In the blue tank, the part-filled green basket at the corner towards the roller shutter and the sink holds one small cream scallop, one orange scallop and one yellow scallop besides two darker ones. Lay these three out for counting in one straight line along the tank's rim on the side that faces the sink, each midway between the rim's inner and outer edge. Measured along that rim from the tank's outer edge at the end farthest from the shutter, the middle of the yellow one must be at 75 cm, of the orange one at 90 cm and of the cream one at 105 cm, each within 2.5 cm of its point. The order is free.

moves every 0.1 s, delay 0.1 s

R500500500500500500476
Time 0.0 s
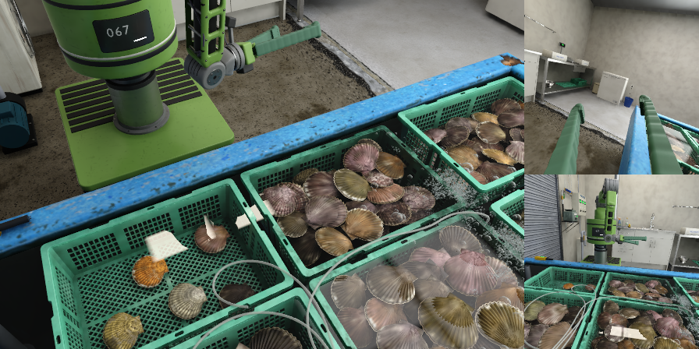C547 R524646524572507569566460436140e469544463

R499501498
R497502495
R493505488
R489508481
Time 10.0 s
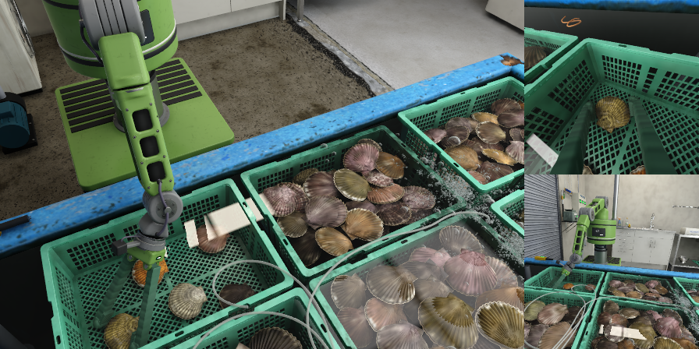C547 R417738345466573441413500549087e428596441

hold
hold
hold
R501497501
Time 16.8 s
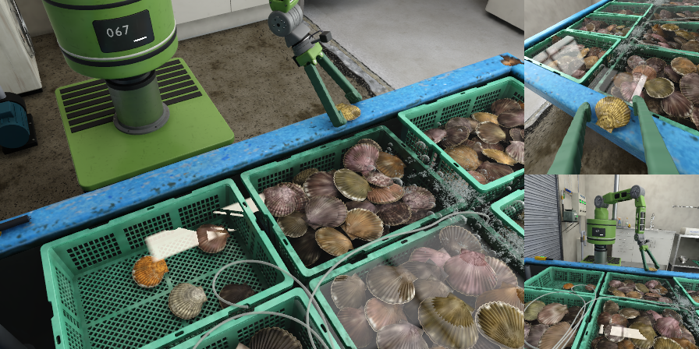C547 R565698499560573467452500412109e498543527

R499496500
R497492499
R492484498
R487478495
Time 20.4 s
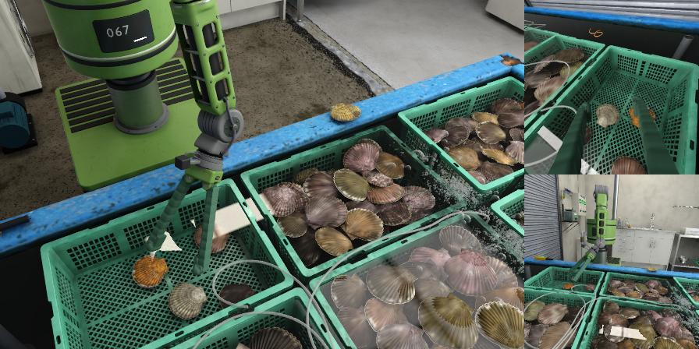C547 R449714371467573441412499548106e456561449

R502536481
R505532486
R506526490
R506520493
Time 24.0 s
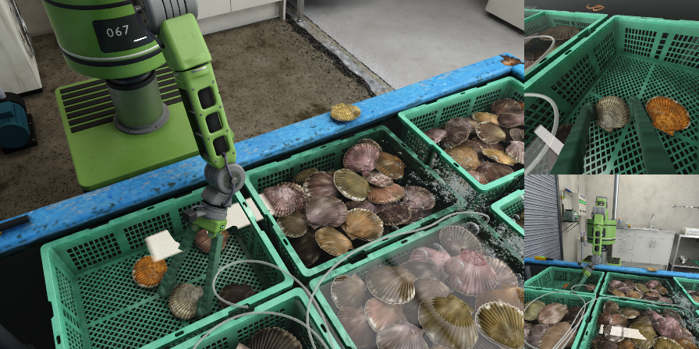C547 R452738365468574440412500547087e451593452

hold
hold
R499496500
R497491501
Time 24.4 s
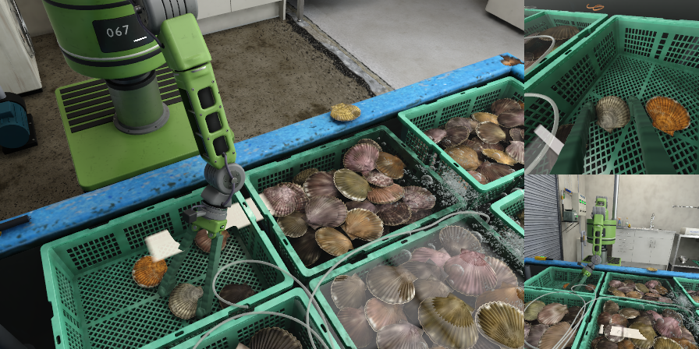C547 R451737365469574440412500547087e451592452

R495482503
R493475506
R493466507500499500500
R492463509500498501500
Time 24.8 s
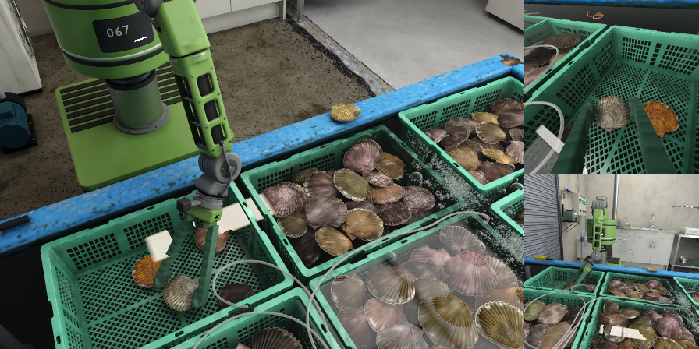C547 R448724368470573439411501545087e453577449

R494464510500497501500
R496468510501496501500
R497473509501496501500
R498478508500496501500
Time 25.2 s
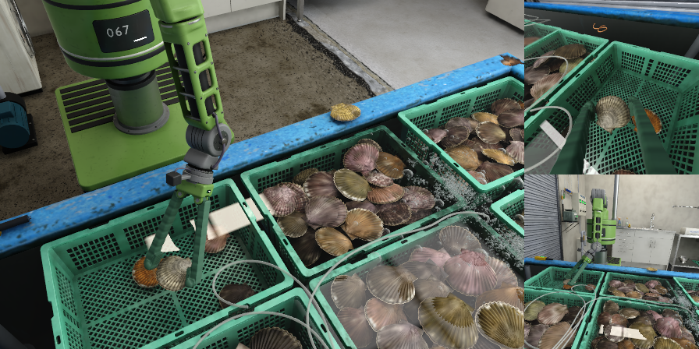C547 R447712372473574438408500540087e453559447

R499483507500497501500
R500486506500498500500
R500490504500498500500
R500492503500498500500
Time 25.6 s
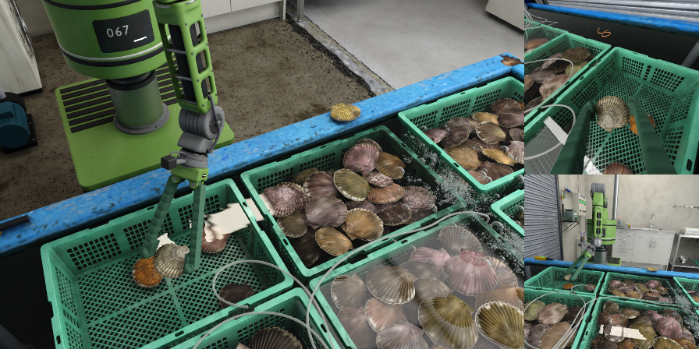C547 R447706374477573436406500535087e453552447

R501494503
R501494503500499501500
R501494503500498501500
R501495503500498500500
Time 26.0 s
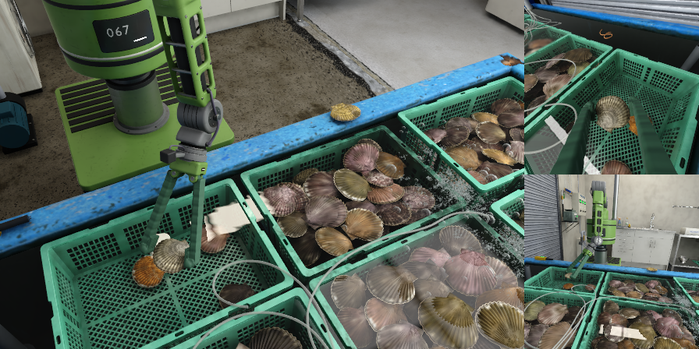C547 R447703376477573436406500533087e453549448

R500495503
R500495503500498500500
R501494503
R501494503500498500500
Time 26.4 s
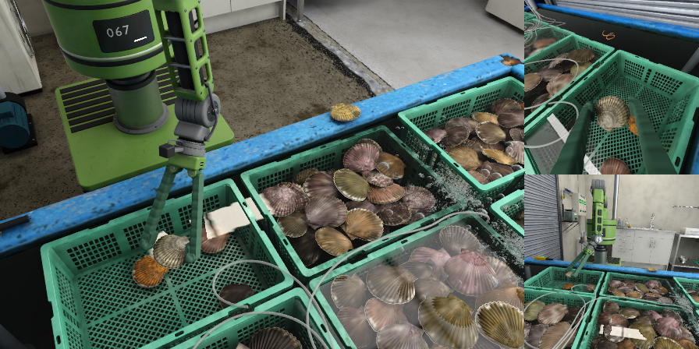C547 R447701377480573435405500530087e453546448

R502494503
R500495504500499500500
R501495504500498500500
R502495503500498500500
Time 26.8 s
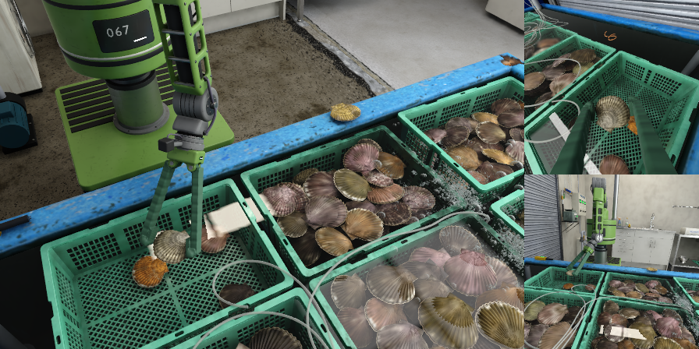C547 R448699379481573435404500528087e453543448

R501495503500498500500
R501495504
R501495504500499500500
R502495505501498500500
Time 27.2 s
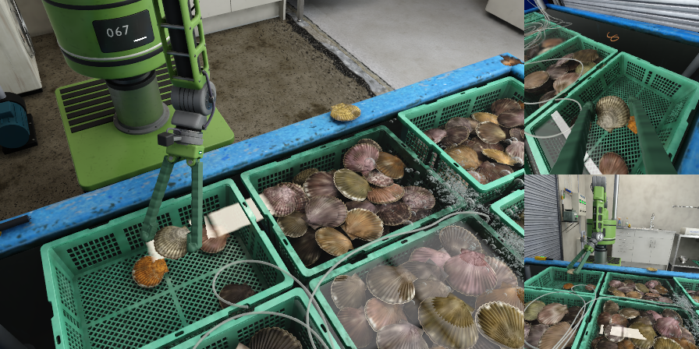C547 R448696380483573434403500526087e453541449

R503494506501497500500
R504492507500496500500
R507489511500495500500
R510486516500494500500
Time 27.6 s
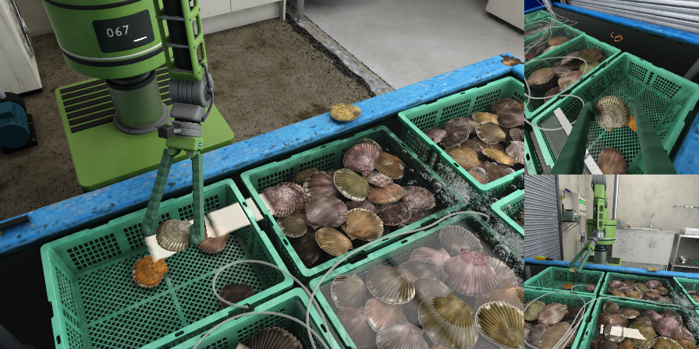C547 R451693384487574434402500519087e453536450

R516484523500491500500
R522485530500488500500
R529488535500487500500
R535492538500485500500
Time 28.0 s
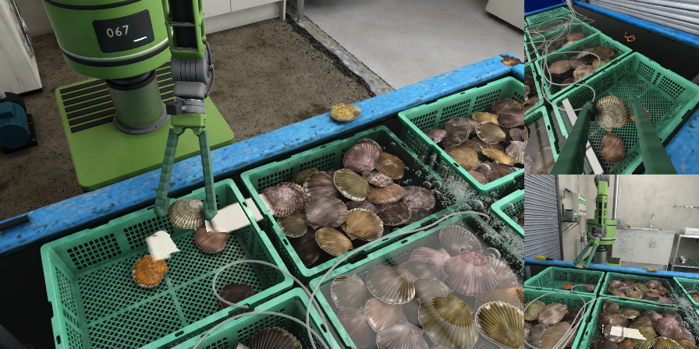C547 R460686397498574432400500503087e458529457

R537497540500484500500
R538500540500484500500
R538501541500484500500
R537502541500484500500
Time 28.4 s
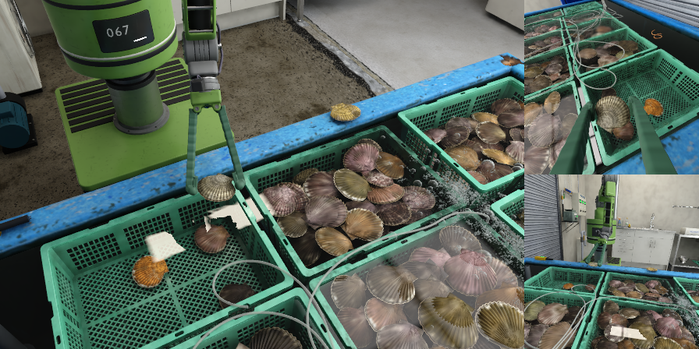C547 R479686417517573434403500475087e468529467

R535502542501484500500
R533502544501484500500
R530502545501485499500
R525503546501487499500
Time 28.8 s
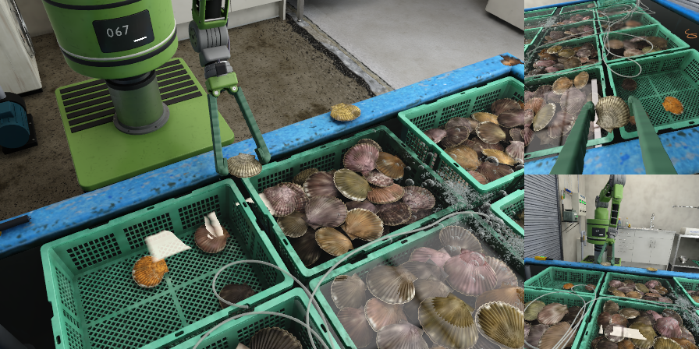C547 R492687434530573439410500456087e478530478

R518503545500490500500
R510504543500493500500
R504507538501495500500
R501511532501497500500
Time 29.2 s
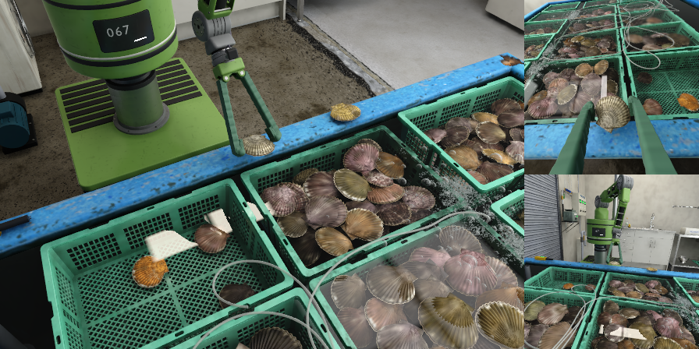C547 R497689455537574443416500446087e487534492

R500514525500498499500
R499516520
R499515513501499500500
R500512509
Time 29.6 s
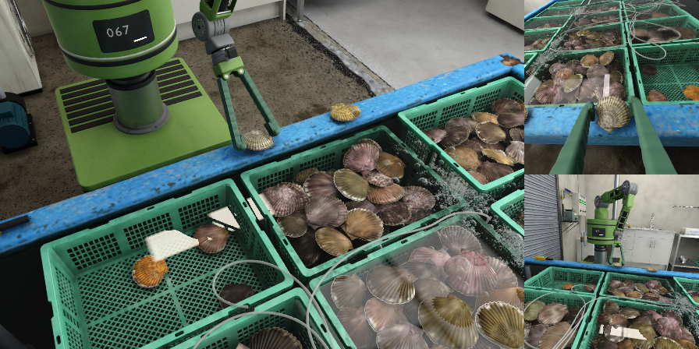C547 R497695463538573444417500444087e492542500

R499509505
R499505503
R500502501
hold
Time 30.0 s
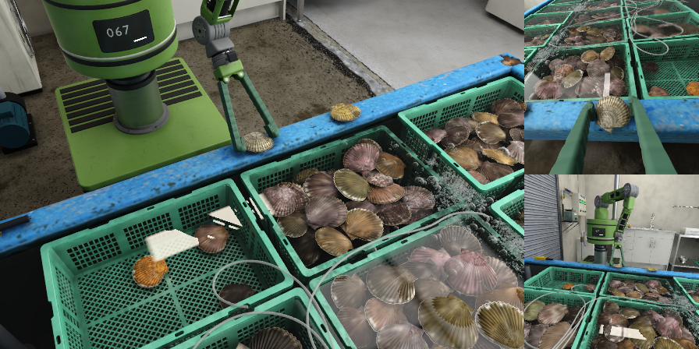C547 R497698464538574444417500444087e493545501

R500500500
hold
R500500500499500500524
hold
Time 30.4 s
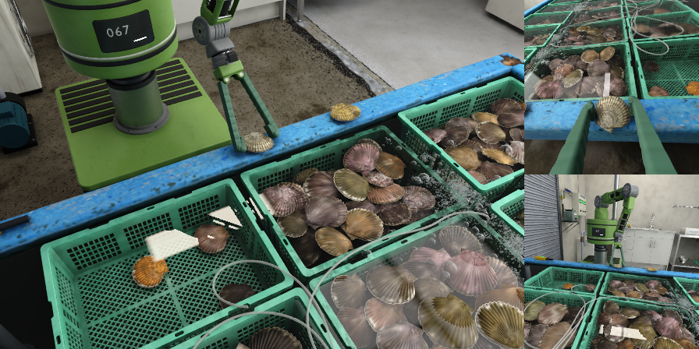C547 R497698464538573444417500444087e493545502

hold
hold
hold
hold
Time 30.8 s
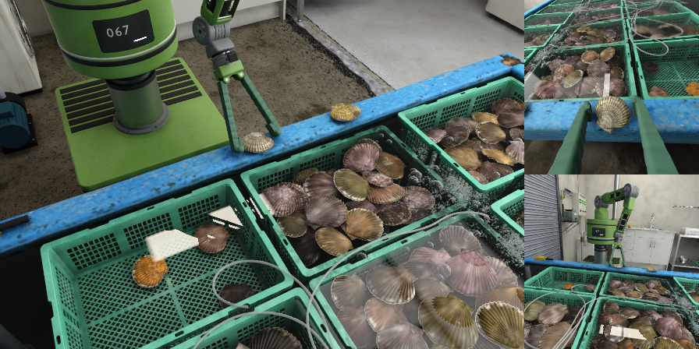C547 R497698464538573443417500444111e493545502

hold
R499496499
R498491496
R495485491
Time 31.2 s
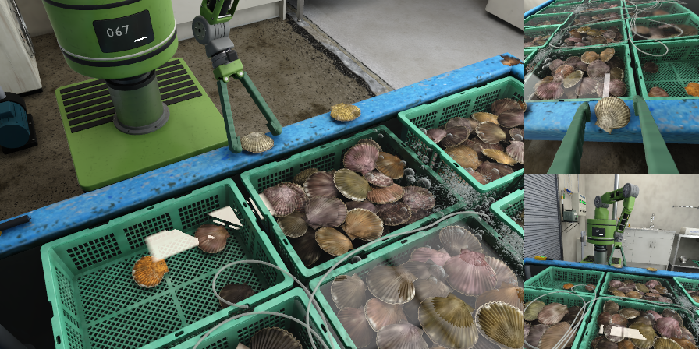C547 R496696463538573443417500444111e492544501

R492480485501501500500
R484478475501504500500
R477480466500506500500
R472486460500510500500
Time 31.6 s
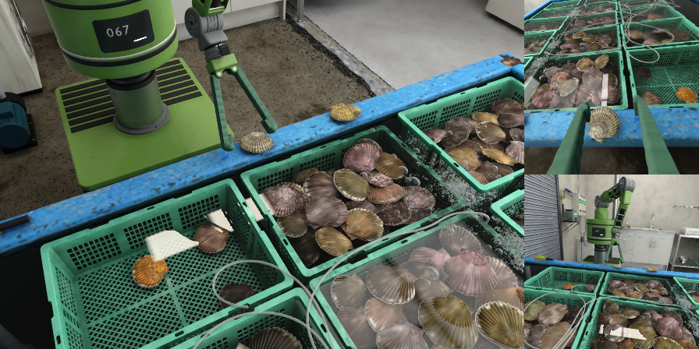C547 R489687453535574442414500448111e485533488

R470492457500514501500
R469497459500516501500
R470501461501518501500
R470504461501519501500
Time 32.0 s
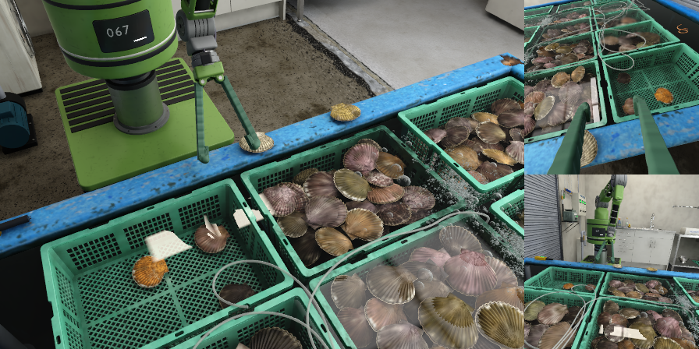C547 R474686432518575437404500473111e475529475

R471505462501519501500
R471506463501519500500
R471507464500519500500
R470510464500518501500
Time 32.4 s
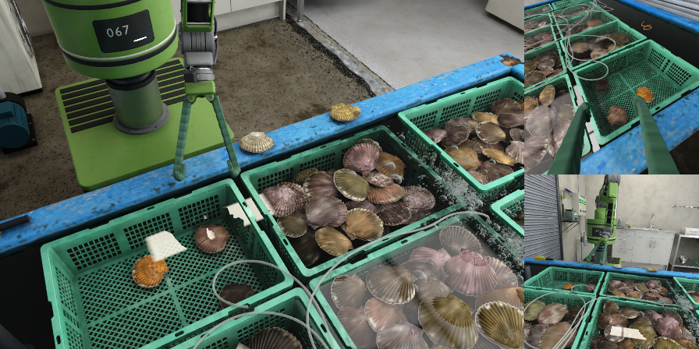C547 R461689415500576435400501501111e467529465

R470512465501518501500
R470514466501519500500
R471516467501519500500
R471520469501518500500
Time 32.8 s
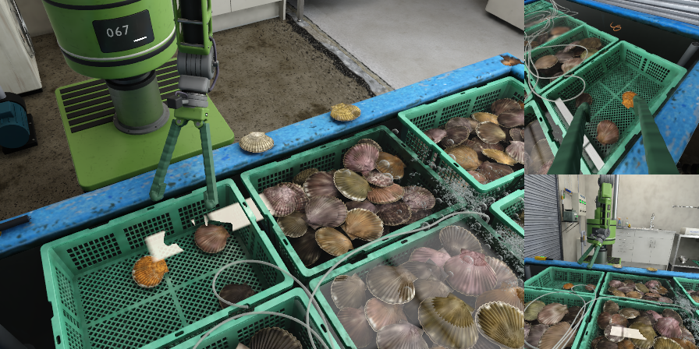C547 R450695402483577439404500526111e460534456

R471523471501518500500
R471528474501518500500
R471533476501517500500
R472536480500514500500
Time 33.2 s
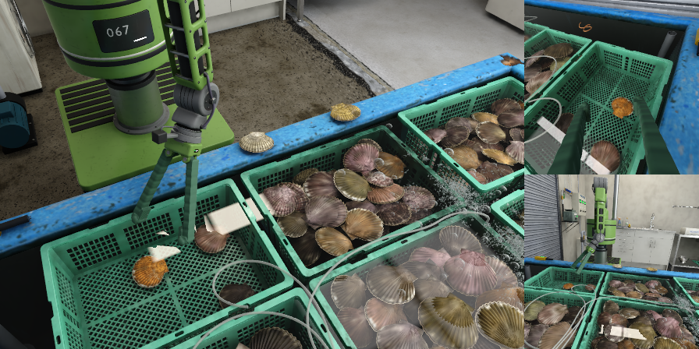C547 R436707390468579447414499552111e453547448

R475538485500510499500
R481536491499506499500
R485532495499503500500
R489526498
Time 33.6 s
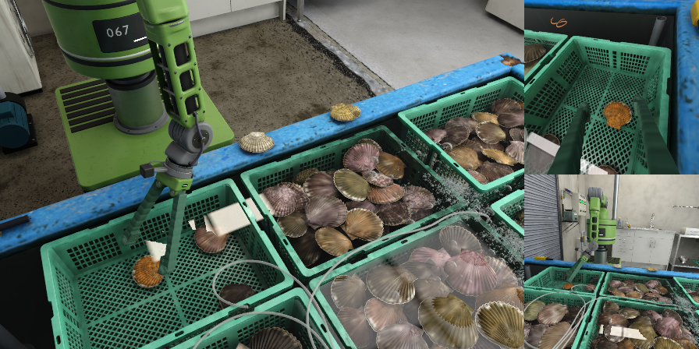C547 R427723385462579451421500561111e448564444

R492521499
R495514500
R498509500
R499504500
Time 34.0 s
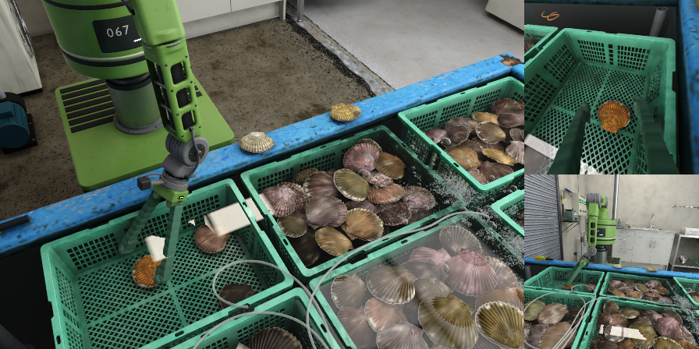C547 R425730385462579451421500561111e446571443

hold
hold
hold
R500503500
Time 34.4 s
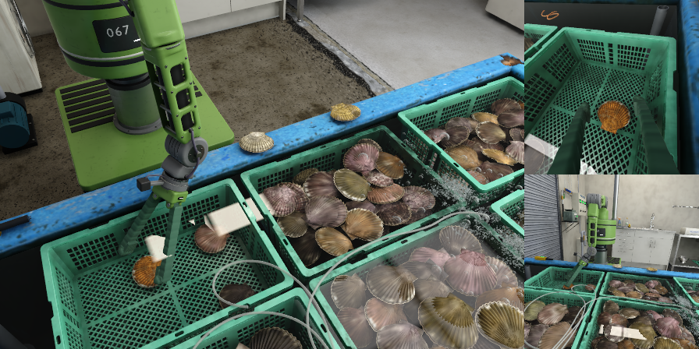C547 R425730385462579451421500561111e446571443

R501506500
R501511500
R501515500
R500515500
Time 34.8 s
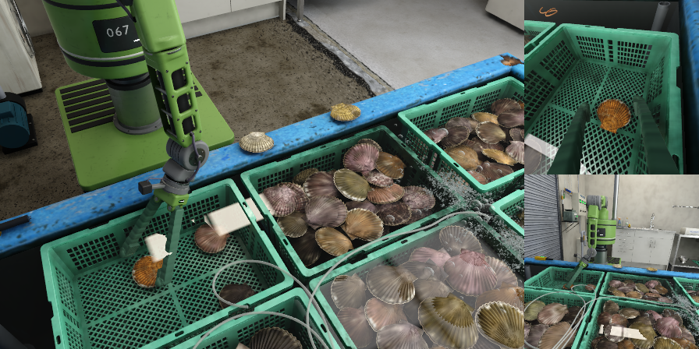C547 R425735385462579451421500561111e446575444

R500512500
R501508500
R501505500
R500503500
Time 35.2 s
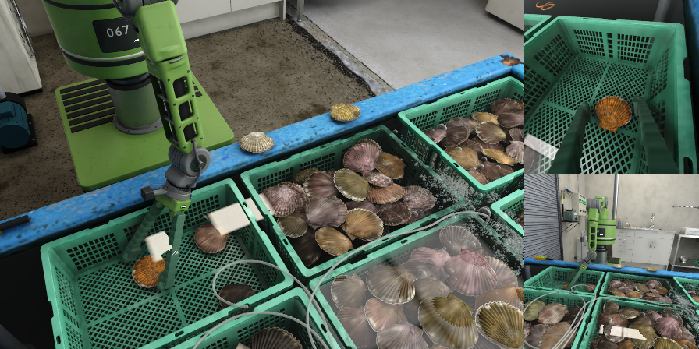C547 R425739385462579451421500561111e445580445

hold
hold
R500500500500500500474
hold
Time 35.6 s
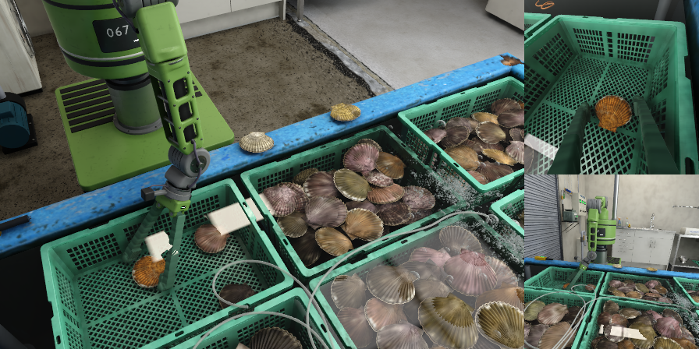C547 R425739385462579451421500561111e445580445

hold
hold
hold
hold
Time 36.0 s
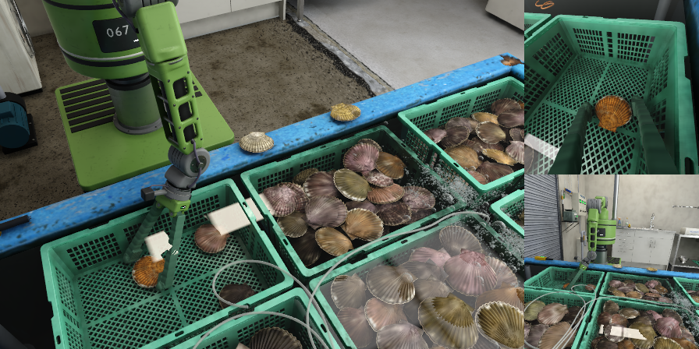C547 R425739385462579451421500561092e445580444

hold
hold
hold
hold
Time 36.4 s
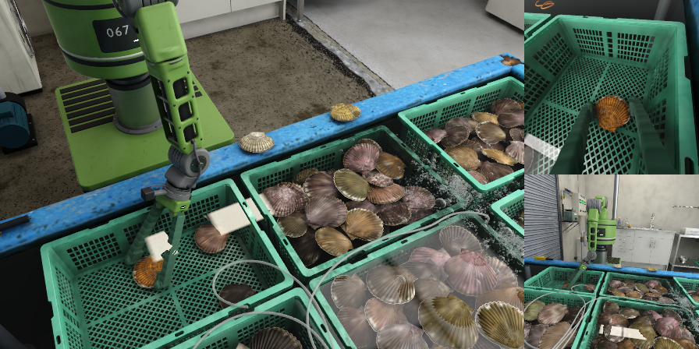C547 R425739385462579451421500561089e445580444

hold
R501496500
R502491500
R504483501
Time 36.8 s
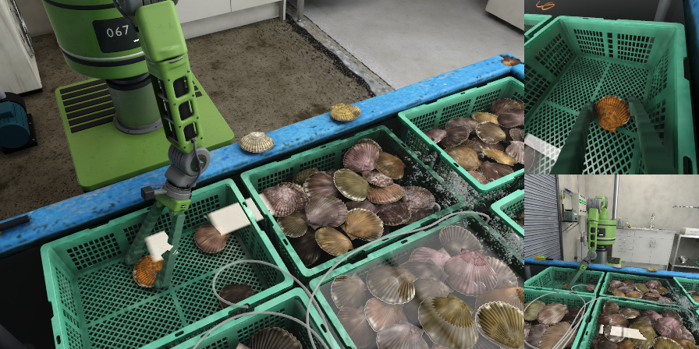C547 R425737385462579451421500561088e446578444

R506476502
R510468503
R512463505
R513464506
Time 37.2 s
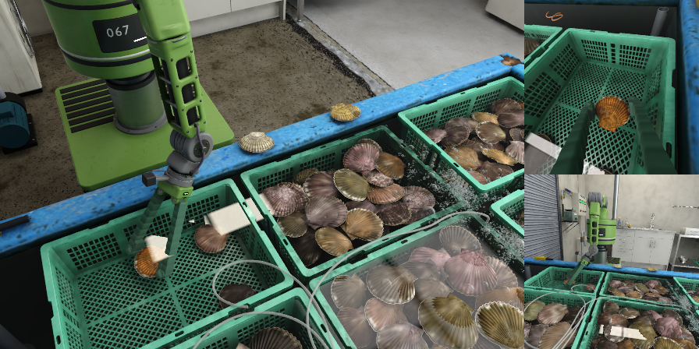C547 R430723386463579451421500561088e449564445

R513468506
R513473506
R512477506
R510481505
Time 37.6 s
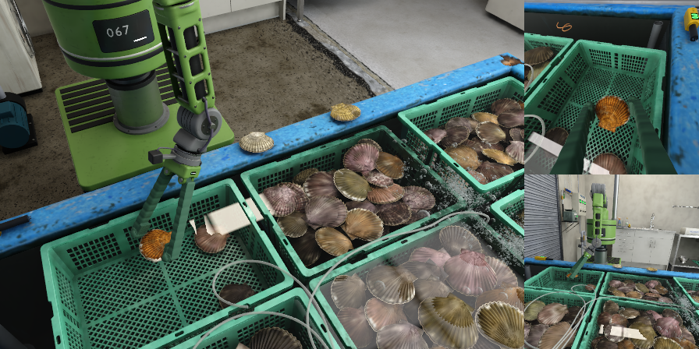C547 R435711389463579451421500561088e454551448

R509485504
R508488504
R506490504
R506491503
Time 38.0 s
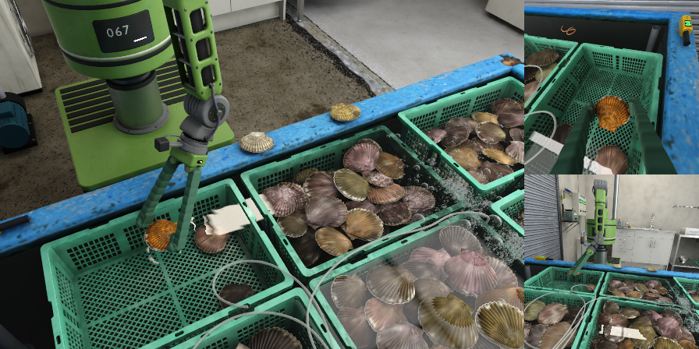C547 R439704391462579451421500561088e456546450

R506492503
R506493504
R506492504
R507492503
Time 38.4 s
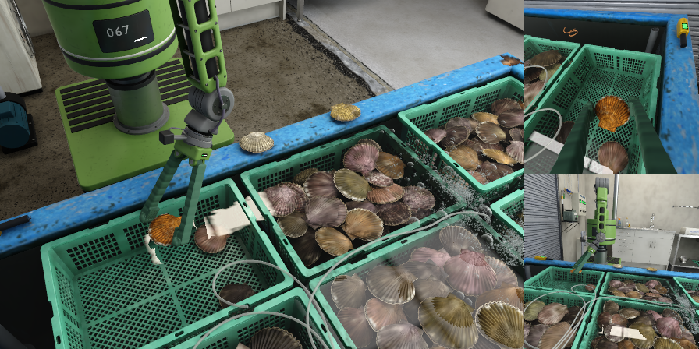C547 R442701393462579451421500561088e458543452

R507492503
R507493504
R507493504
R509491505500499500500
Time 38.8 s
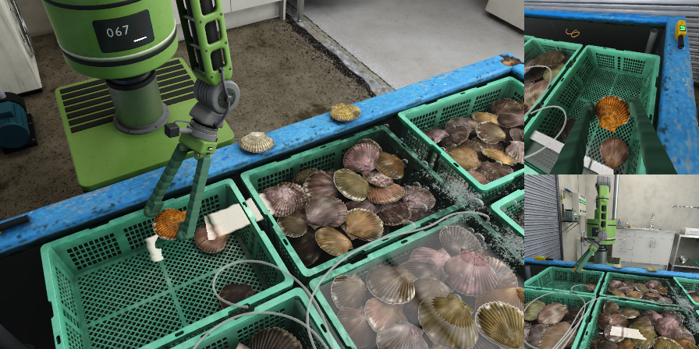C547 R445698394462579451421500561088e460540454

R512489507500498500500
R517487510500496500500
R523485513500494500500
R529484518501491500500
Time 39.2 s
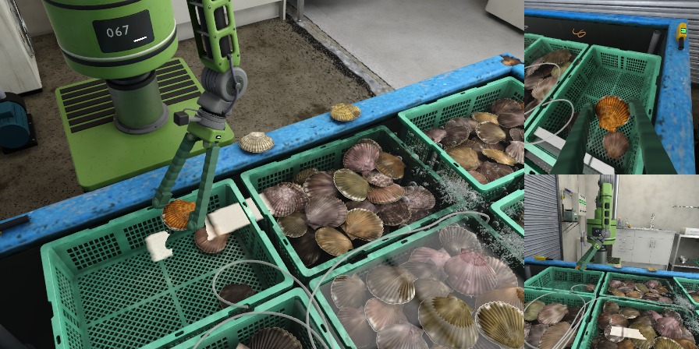C547 R452692399466579449417500556088e464534460

R535485521501487500500
R536488522500485500500
R536491522500483500500
R535495522500482500500
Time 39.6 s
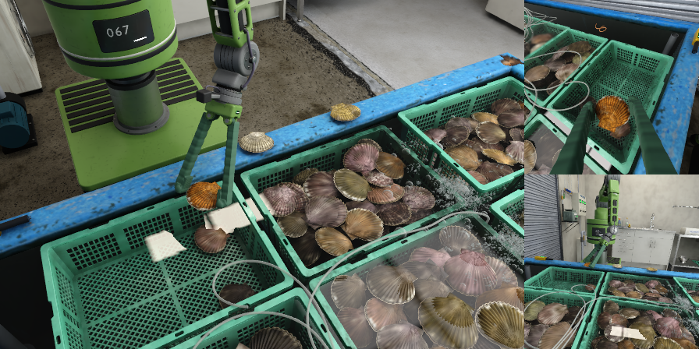C547 R470686409480579441405500532088e470527470

R535498522500482500500
R535500522501483500500
R535501522501483500500
R534501524501482500500
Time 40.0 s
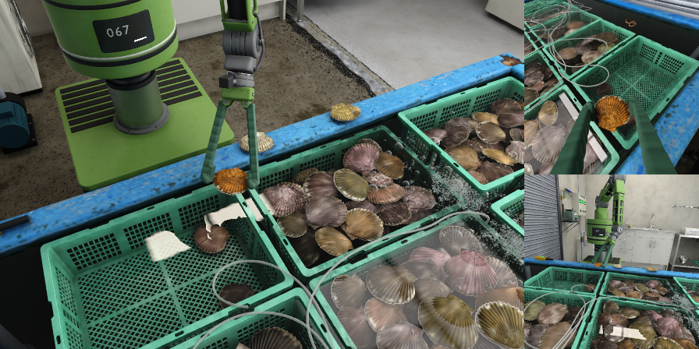C547 R484686418494579438400499509088e476526478

R534501524500482499500
R533500524500482499500
R533501525501482500500
R533501526501482500500
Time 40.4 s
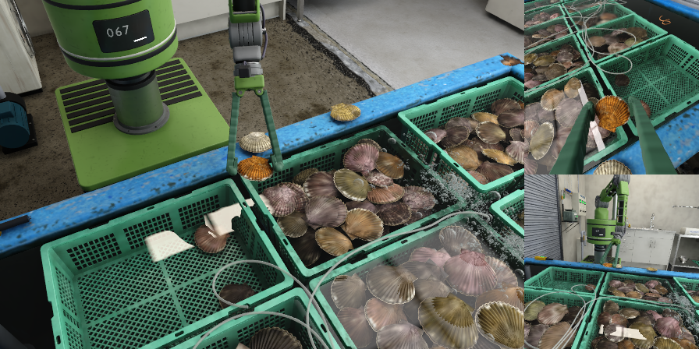C547 R499687429511579439402499482088e481526485

R531501526500482499500
R530500528500482499500
R530501529501482500500
R529501530501482500500
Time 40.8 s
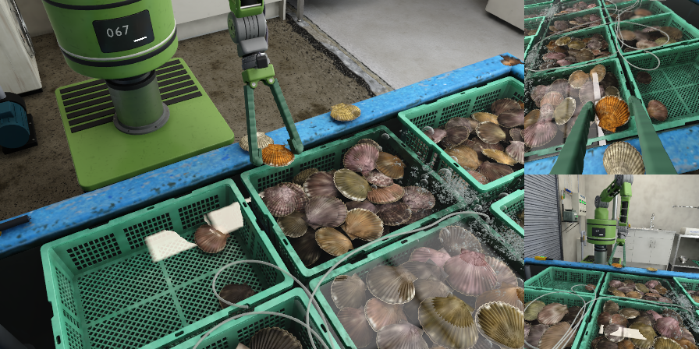C547 R514687443529579445412499453088e484526491

R527501533501482499500
R524501538501483499500
R521502542500484500500
R517504542500487500500
